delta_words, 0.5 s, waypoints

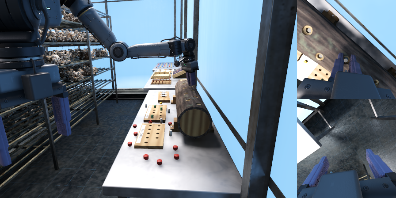R -193 149 292, 0 100 0, -50 0 -87, 94. L 237 219 1072, 16 98 7, 39 1 -92, 17. Base. Camera 381, -1 28 96, 100 4 0

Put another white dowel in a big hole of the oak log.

R right 0 L left 8 up 16 away 2 cw 1 tipright 1 open 10
